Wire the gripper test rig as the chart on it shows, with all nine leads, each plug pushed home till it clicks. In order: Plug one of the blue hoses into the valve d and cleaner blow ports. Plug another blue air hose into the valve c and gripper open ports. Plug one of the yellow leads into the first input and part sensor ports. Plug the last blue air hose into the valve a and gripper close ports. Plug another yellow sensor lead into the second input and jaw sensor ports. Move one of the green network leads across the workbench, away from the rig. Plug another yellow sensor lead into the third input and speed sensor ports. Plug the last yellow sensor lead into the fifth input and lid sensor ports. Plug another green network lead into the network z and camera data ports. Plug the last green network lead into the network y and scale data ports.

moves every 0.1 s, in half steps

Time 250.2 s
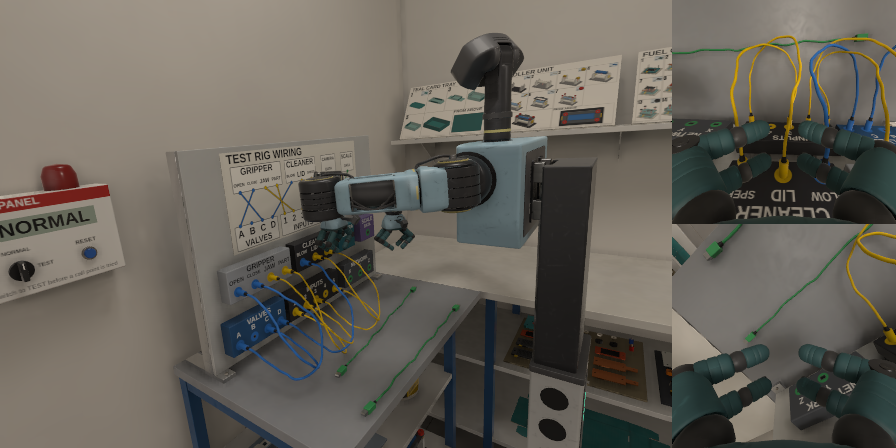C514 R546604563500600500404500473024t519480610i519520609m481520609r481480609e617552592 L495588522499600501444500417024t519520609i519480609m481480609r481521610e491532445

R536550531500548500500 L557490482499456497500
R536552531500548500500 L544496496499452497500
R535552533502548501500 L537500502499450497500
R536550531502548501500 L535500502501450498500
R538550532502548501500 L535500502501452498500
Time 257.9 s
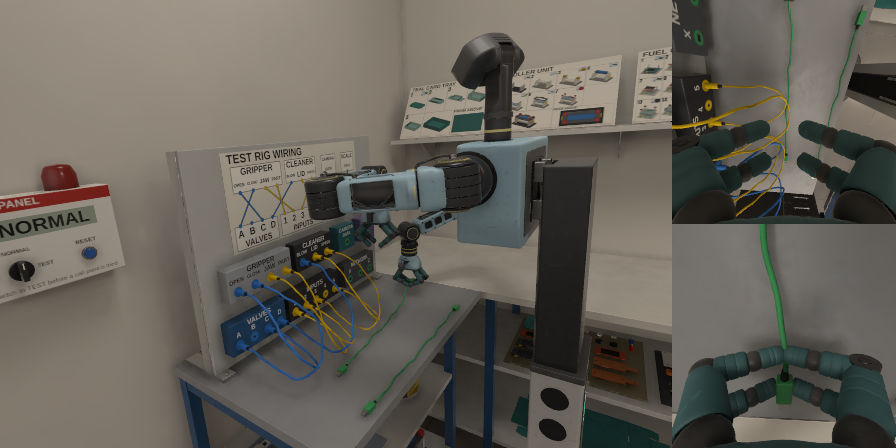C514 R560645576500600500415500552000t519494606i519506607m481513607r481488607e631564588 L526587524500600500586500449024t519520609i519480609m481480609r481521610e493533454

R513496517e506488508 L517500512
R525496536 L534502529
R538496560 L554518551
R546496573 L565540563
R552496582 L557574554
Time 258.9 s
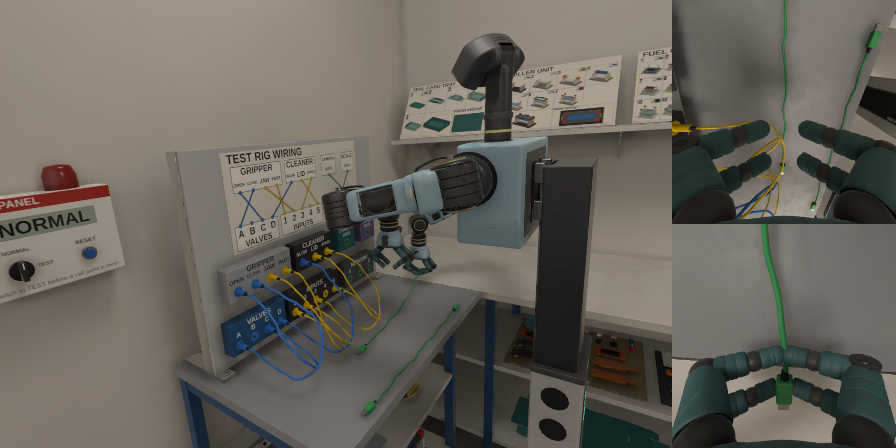C514 R573644600500600500415500552000t519494606i519506607m481513607r481488607e643555591 L537610535500600499586499449024t519520609i519480609m481480609r481521610e502545469

R553496584 L501608496
R553494584 L501584496
R551494584 L500552494
R552494582
R552494582
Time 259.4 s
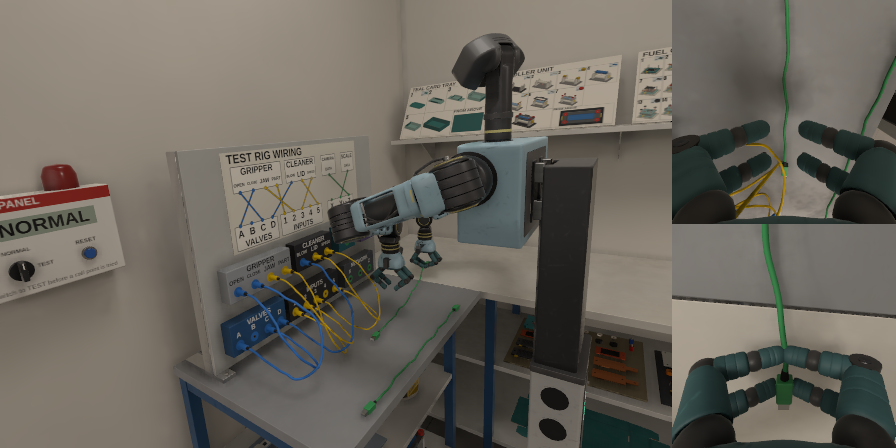C514 R585644619500600500415500552000t519494606i519506607m481513607r481488607e647552591 L537628535500600499586499449024t519520609i519480609m481480609r481521610e504553469

R551494584 L499502496502500501500
R553494584
R553494584
R552492582
R551492579
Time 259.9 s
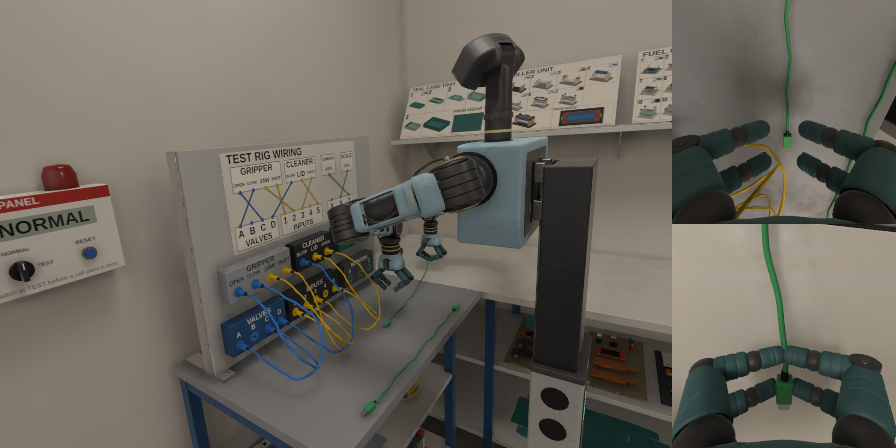C514 R595643636500600500415500552000t519494606i519506607m481513607r481488607e646552591 L537629535500600500586500449024t519520609i519480609m481480609r481521610e504553469

R545494571e473504505
R538496560
R527496537
hold
R507496505
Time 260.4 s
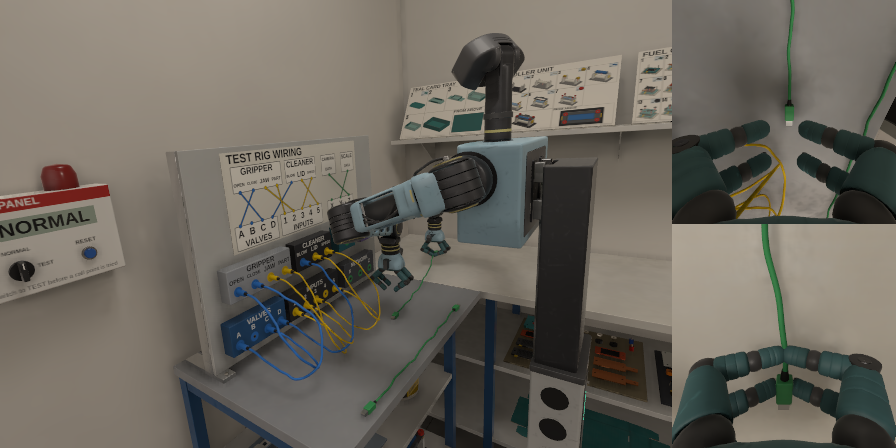C514 R602642647500600500415500552000t519494606i519506607m481513607r481488607e643553592 L537629535500600500586500449024t519520609i519480609m481480609r481521610e504553469

hold
hold
hold
L506522502
Rt500511491 L513548506e521520518
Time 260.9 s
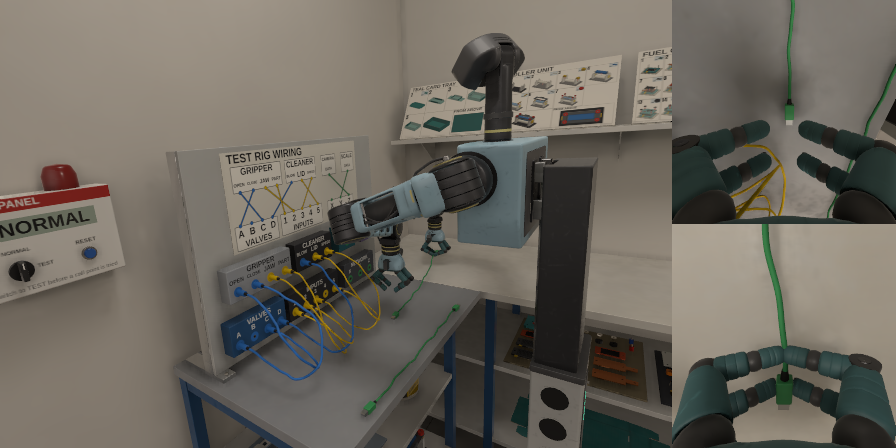C514 R602642648500600500415500552000t519494606i519506607m481513607r481488607e643553592 L538630535500600500586500449024t519520609i519480609m481480609r481521610e504553469

L521584512500498500500e538538526
L524604515e549548530
L522604510e549550523
L513590505
L506568500
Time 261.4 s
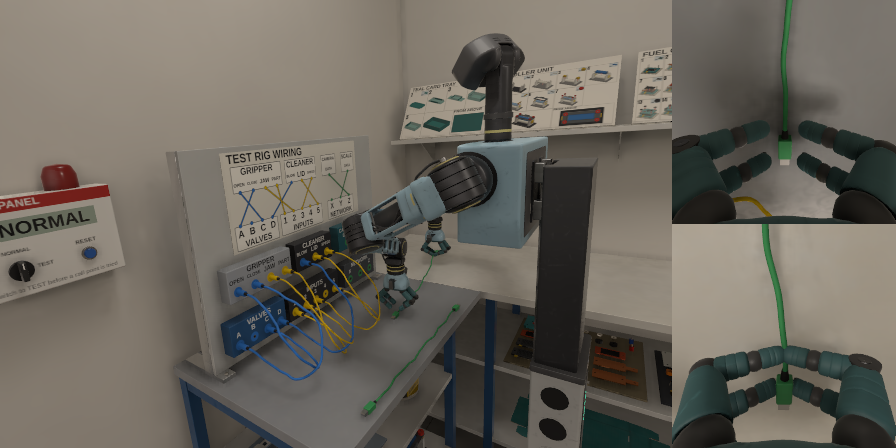C514 R602642648500600500415500552000t519494606i519506607m481513607r481488607e643553592 L541649538500600499586499450024t519520609i519480609m481480609r481521610e513562474

L501550496
L501528496
hold
L501504498
hold
Lm500499500
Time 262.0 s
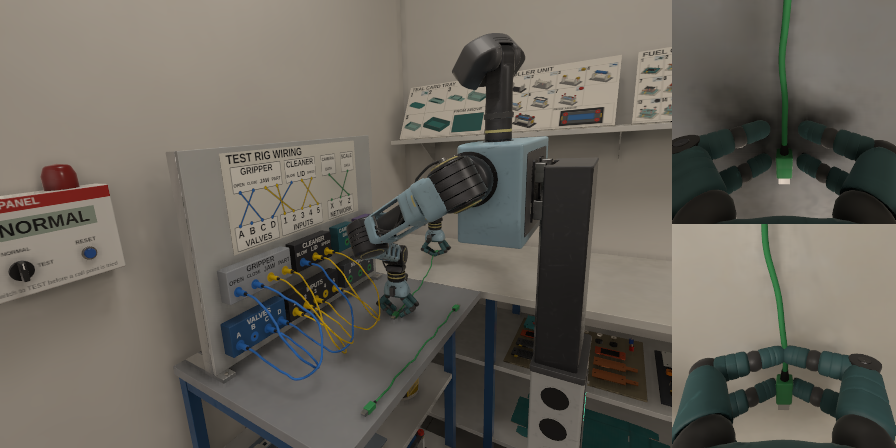C514 R602642648500600500415500552000t519495606i519506607m481513607r481488607e643553592 L542654538500600500586500449023t519520609i519480609m481480609r481520609e515565474

hold
Lt500495500i500505500m500505500r500495500
L499506497
Lt500495500i500505500
L499506497t500495501i500504501m500504501r500496501
Lt500496501i500504501m500504501r500496501
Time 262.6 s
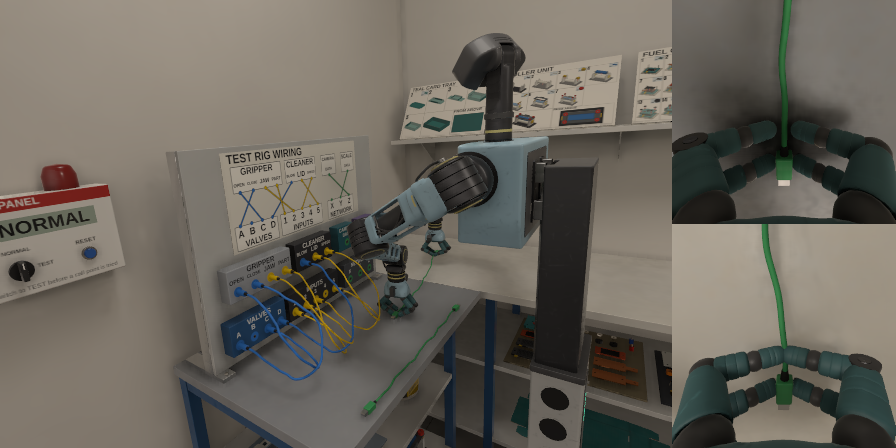C514 R602642648500600500415500552000t519495606i519506607m481513607r481488607e643553592 L542654538500600500586500449012t519513608i519486608m481485608r481515608e515565474

Lt500496501i500504501m500499501r500501501
Lt500495500i500505500
Lt500495500i500505500
Lt500495501i500504501
Lt500500501i500500501m500500501r500500501
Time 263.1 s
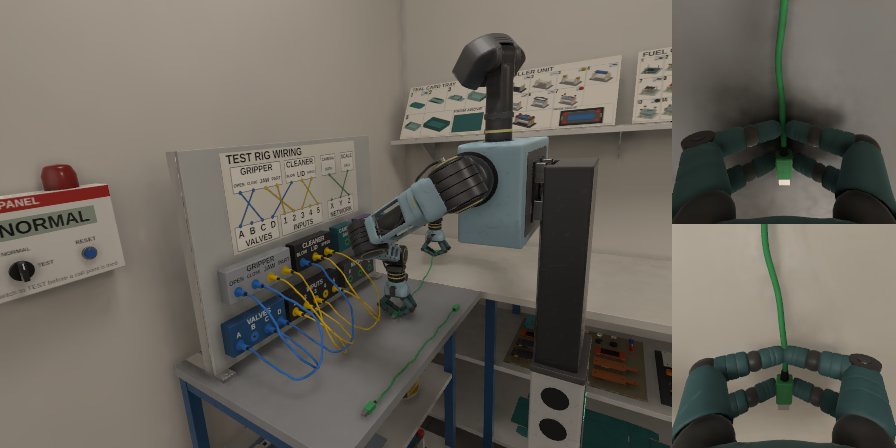C514 R602642648500600500415500552000t519495606i519506607m481513607r481488607e642553592 L542654538500600500586500449002t519508609i519490609m481485609r481516609e515565474

Lt500495496i500509494m500509495r500491495
Lt500490491i500516486m500517487r500483487
Lt500486487i500521480m500521481r500479481
Lm500519482r500480482
L499496496t500487489i500519483m500519484r500481484
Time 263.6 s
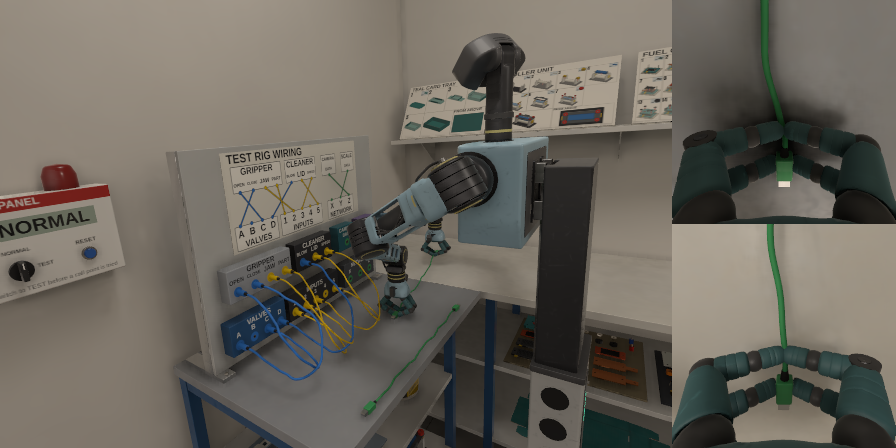C514 R602642648500600500415500552000t519495606i519506607m481513607r481488607e643553592 L542654538500600500586500449000t519507607i519492607m481488607r481513607e516565474

L499484496
L499464497
L501444498
L502436501
L504440499r500481483
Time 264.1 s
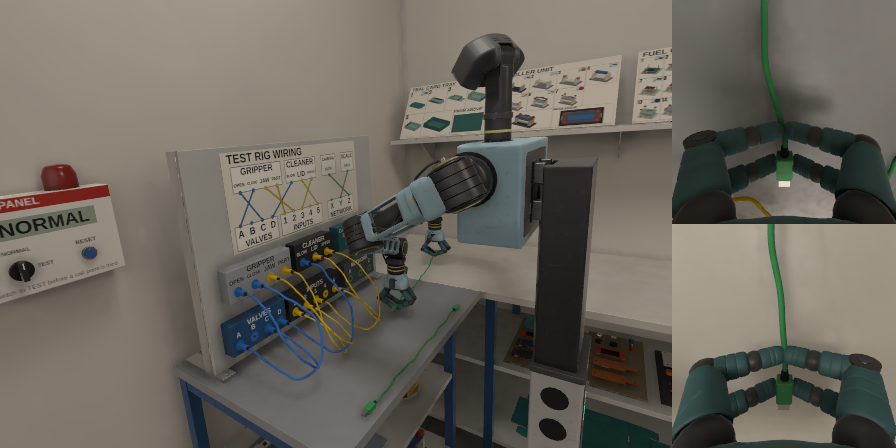C514 R602642648500600500415500552000t519495606i519506606m481513607r481488607e643553592 L542646538500600500586500449000t519507608i519492607m481488607r481513607e513562473

L502456501e490476505
L500474500
L501488498
hold
hold
hold
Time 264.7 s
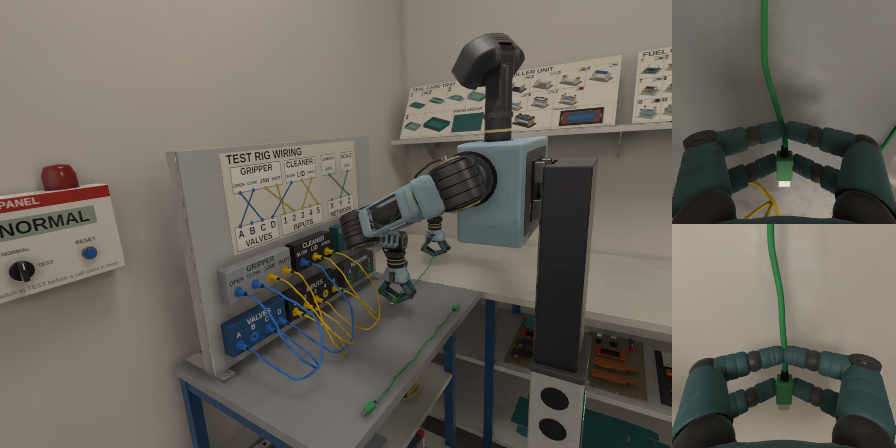C514 R602642648500600500415500552000t519495606i519506606m481513607r481488607e643552592 L542642539500600500586500449000t519507608i519492607m481488607r481513607e511559474

R495484483500498500500 L501476496500504500500
R488468468500494500500 L501448496500508500500
R480446448500490500500 L501412496500514500500
R474432434500488500500 L504384495500518500500
R470420422500486500500 L504366495500520500500e470436500
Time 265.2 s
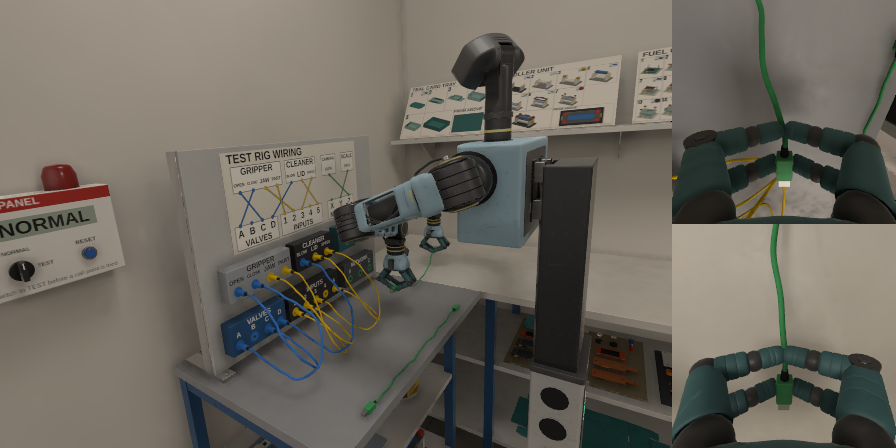C514 R599634640500600501412500548000t519495606i519506606m481513607r481488607e649548592 L542628539500600500582500443000t519507608i519492607m481488607r481513607e508554473

R468416417500486500500 L504358495500522500500e472428501
R466416414498484499500 L502356494500522500500
R468416417498484499500 L504356495498522499500
R468416417498484499500 L504356495498522499500
R468414417497484501500 L499360491498524499500
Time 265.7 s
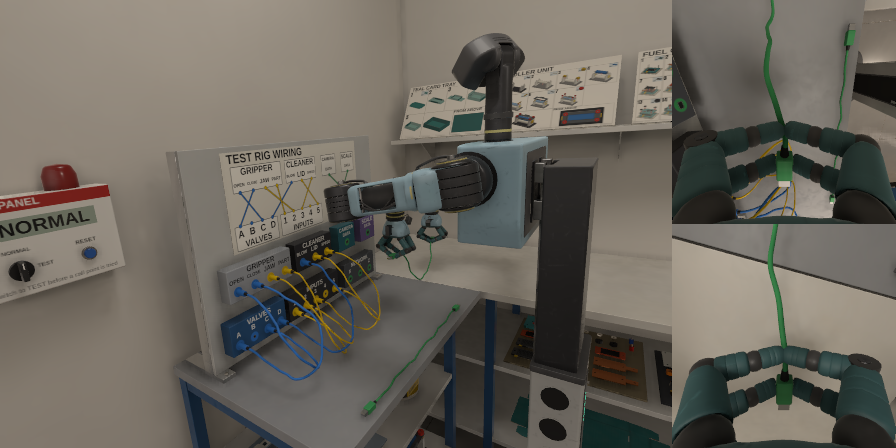C514 R592618624500600502408499538000t519494606i519506606m481513607r481488607e657540591 L543599538500600501573501431000t519507608i519493607m481488607r481513607e503541472

R465416412497484501500 L478382465498524499500
R462420408498484499500 L455410435498524499500
R458430403498484499500 L432438409498524499500e451468411
R453442399498484499500 L421456392498524499500e448472389
R451450396498484499500e478508509 L415468386497522501500
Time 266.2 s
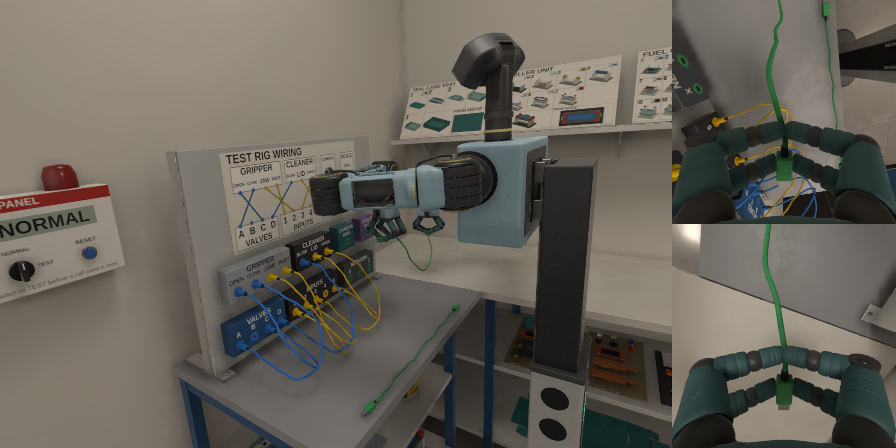C514 R584604606499600501404499528000t519494607i519506606m481513607r481488607e659536590 L532584524500600501560501420000t519507608i519493607m481488607r481513607e495532460

R451454398498484499500e473514512 L416474384497522501500
R453456399498484499500e461512514 L416478384497522501500
R453458399498484499500 L414482381498522499500m500519483
R451458398498484499500 L414486381498522499500
R451456398498484499500 L412488381498522499500
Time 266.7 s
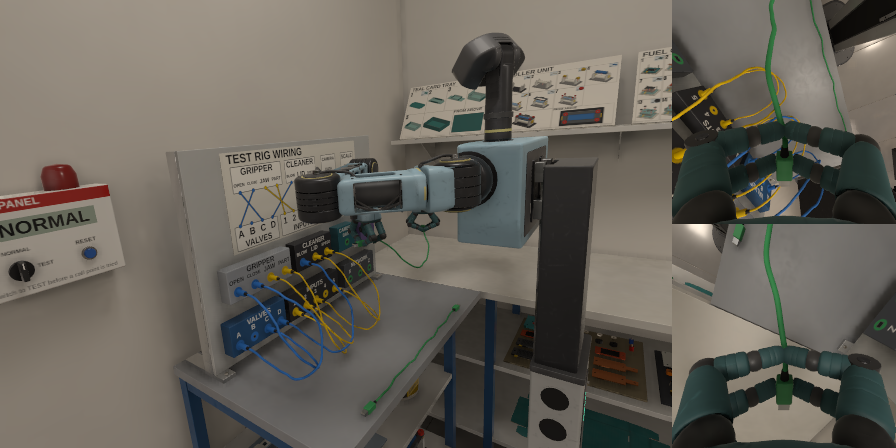C514 R575595586500600501401500517000t519494607i519505606m481513607r481488607e652539593 L516580502500600501547501412000t519507608i519493607m481488607r481513607e490529431

R451456398498484499500 L414490381497522501500
R455458404500486500500 L417490386497522501500
R463466419500488500500 L430492404497518501500
R471474437500490500500 L448492425498514499500r500480483
R483484462 L470496453
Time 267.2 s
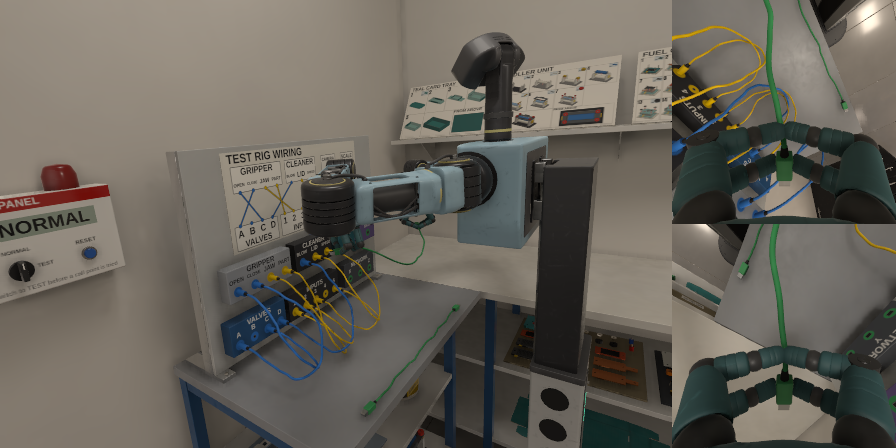C514 R566588569500600501400500508000t519494607i519505606m481513607r481488607e639544595 L501578482500600501535501406000t519506607i519494606m481488607r481513607e496529407

R494492481 L485496476
hold
hold
hold
hold
R501498498
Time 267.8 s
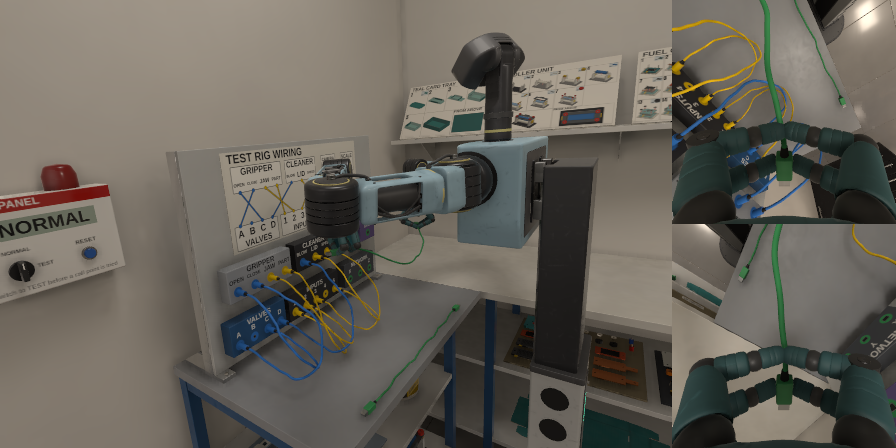C514 R566588568500600500400500507000t519494607i519505606m481513607r481488607e636544595 L500578480500600500535500406000t519506607i519494606m481488607r481513607e497529404

hold
hold
B500498500
L503500499 B500496500
B500495500
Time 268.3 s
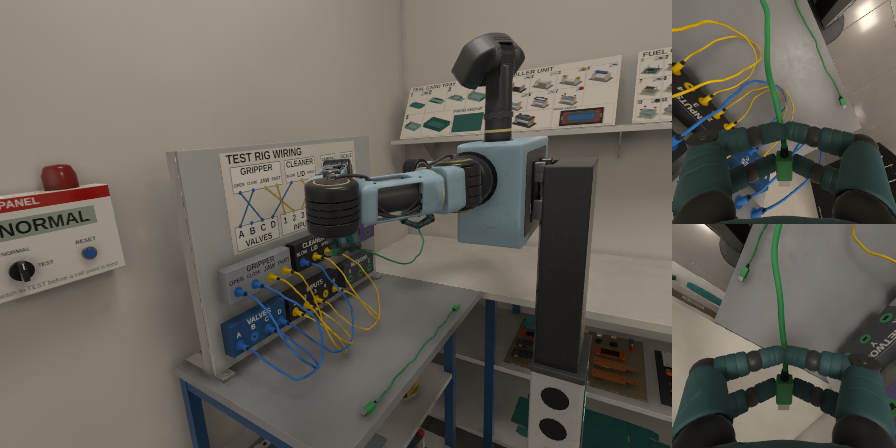C514 R566587568500600500400500507000t519494607i519505606m481513607r481488607e637544596 L500578480501600501535500406000t519506607i519494606m481488607r481513607e498529404

B500494500
B500493500
B500492500
B501491500
B501490500
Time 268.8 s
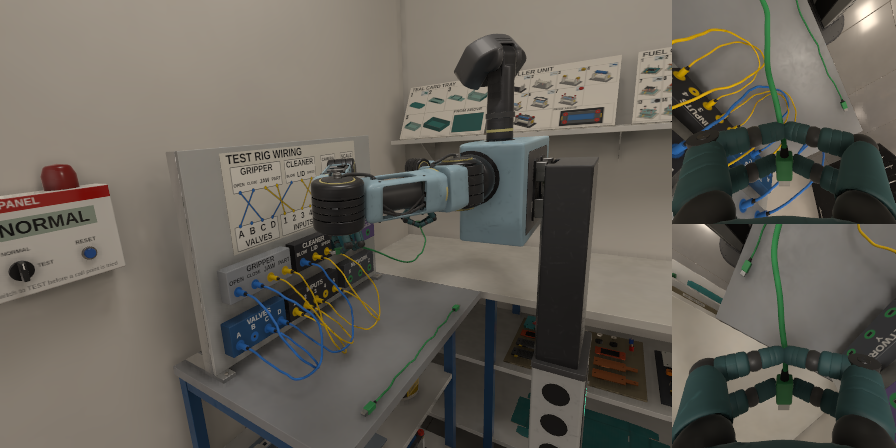C514 R568587572500600500400500507000t519494607i519505606m481513607r481488607e639544599 L502578484500600501535500406000t519506607i519494606m481488607r481513607e500529407

B500490500
B500489500
B500489500
B500489500
B500489500
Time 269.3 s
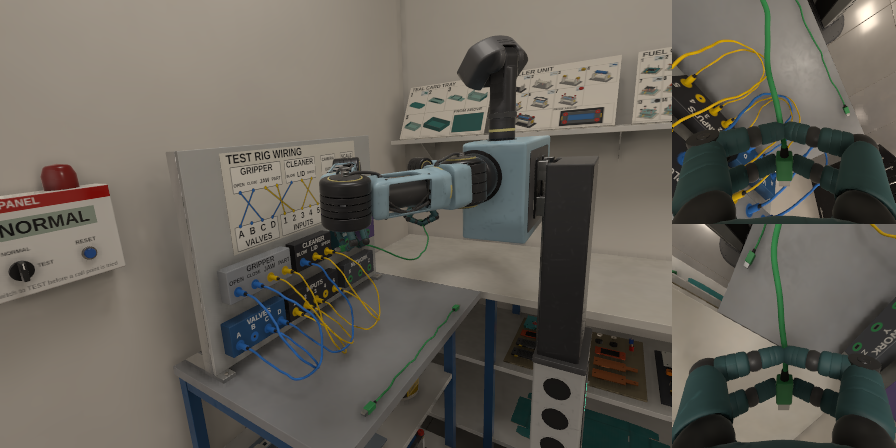C514 R572587577500600500400500507000t519494607i519505606m481513607r481488607e642544603 L506578489500600500535500406000t519506607i519494606m481488607r481513607e503529412

B500490500
B500491500
B500491500
B501491500
B501493500
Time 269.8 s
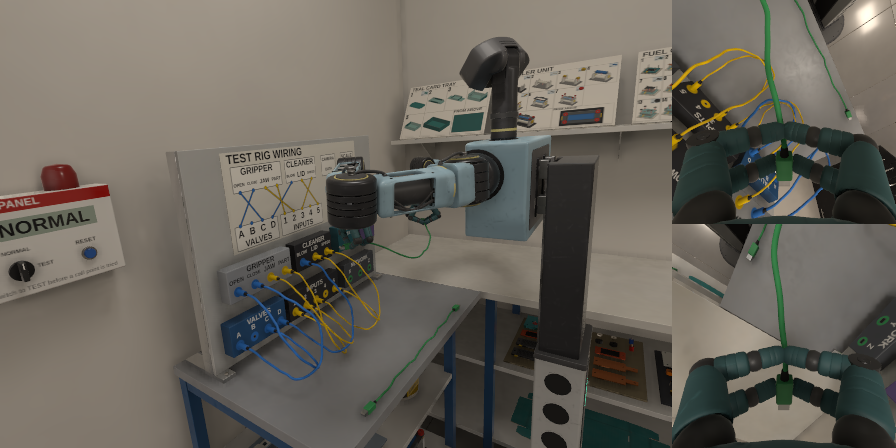C514 R575587581500600500400500507000t519494607i519505606m481513607r481488607e645544607 L509578493500600500535500406000t519505607i519494606m481488607r481513607e506529416

B500494500
B500496500
B500497500
hold
B500496500
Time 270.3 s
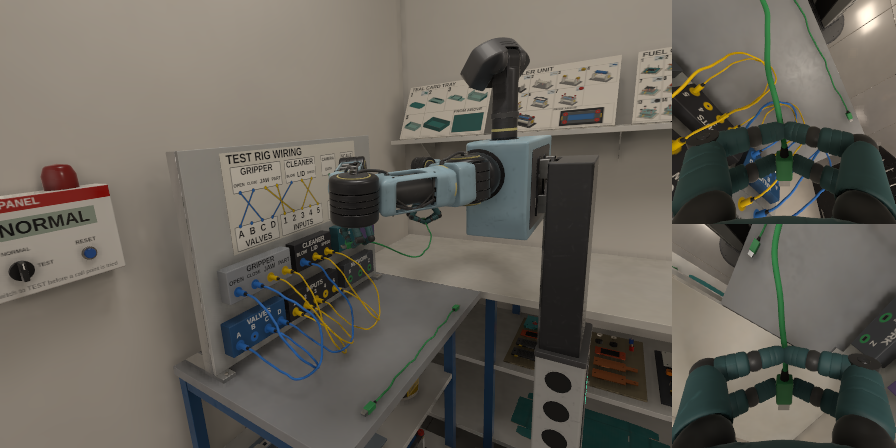C514 R576587582500600500400500507000t519494607i519505606m481513607r481488607e646544609 L510578494500600500535500406000t519505607i519494606m481488607r481513607e507529417

B500485500
B500472500
B501463500
B501465499
B501476499
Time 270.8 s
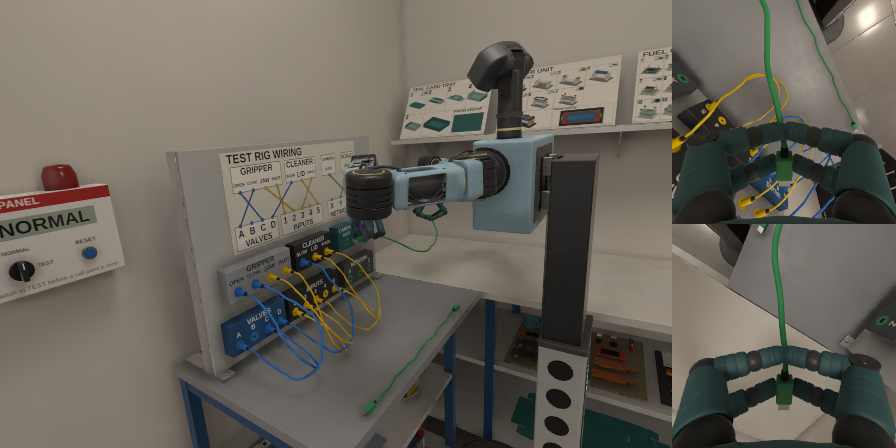C514 R586588596500600500400500508000t519494607i519505606m481513607r481488607e655544620 L520577508500600500534500406000t519505607i519494606m481488607r481513607e515529429

L496500492500500500500
Rr500519483
L486504478
hold
hold
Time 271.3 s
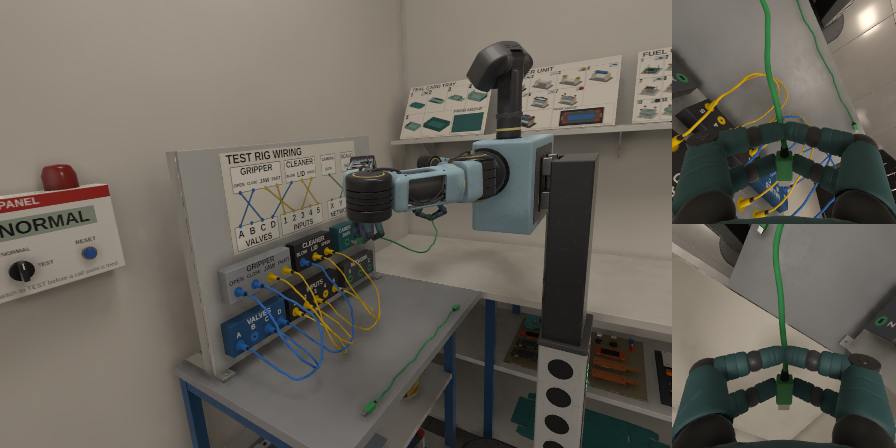C514 R584587593500600501400500508000t519495607i519505606m481513607r481488607e655544622 L518578505501600501534500406000t519505607i519494606m481488607r481513607e516529430

hold
hold
hold
hold
hold
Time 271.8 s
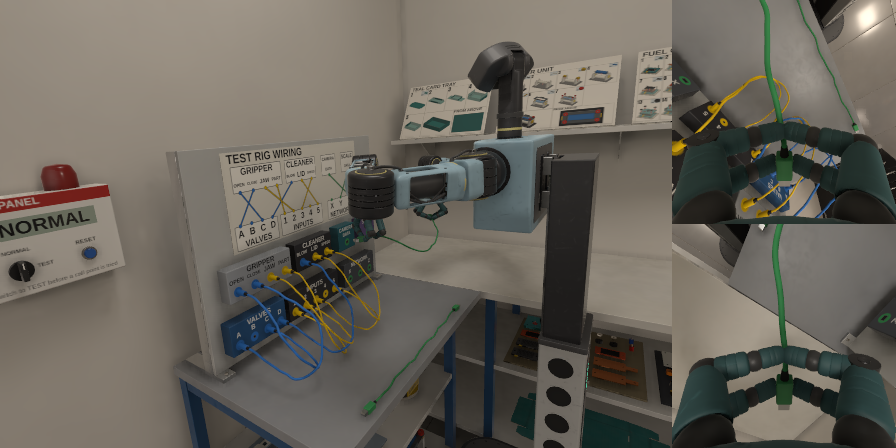C514 R585587595500600500400500508000t519495606i519505606m481513607r481488607e656544622 L519578507500600500534500406000t519505607i519494606m481488607r481513607e516529431

hold
hold
hold
hold
hold
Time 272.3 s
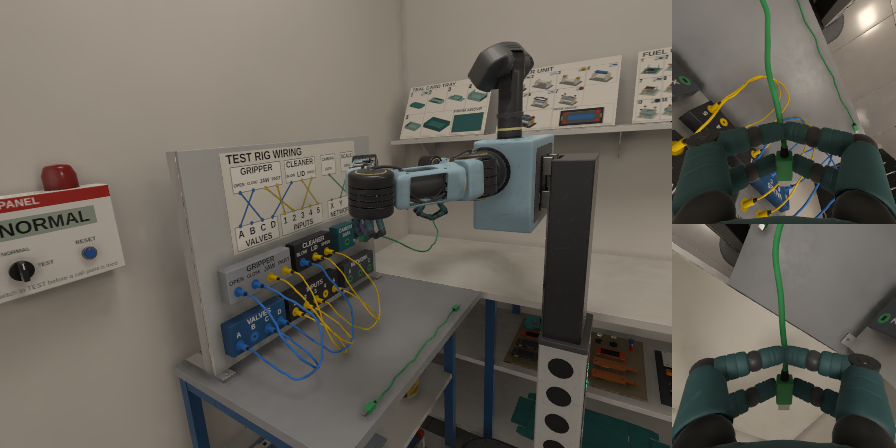C514 R585587595500600500400500508000t519495606i519505606m481513607r481488607e656544622 L519578507500600500534500406000t519505607i519494606m481488607r481513607e516529431

hold
hold
R491500495500492500500 L505500510500508500500
R478500490500482500500 L507504522500518500500
R458502486502470501500 L510506537500530500500
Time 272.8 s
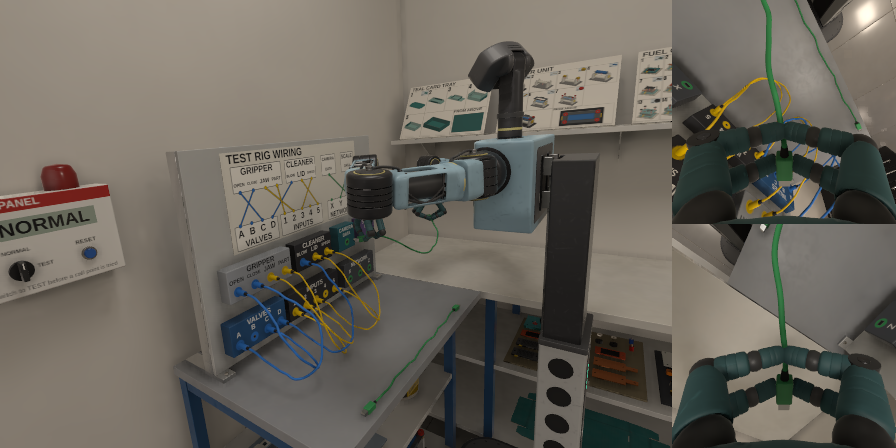C514 R584587594500600500400500504000t519495606i519505606m481513607r481488607e654545622 L519578508500600500531500405000t519505607i519494606m481488607r481513607e515530432

R445502481502460501500 L510510550500540500500
R436502478502454501500 L512510557500546500500
R432502476501452503500 L515512560502548501500
R432502476501450503500 L515510560502550501500
R432502476503450503500 L514510562502550501500
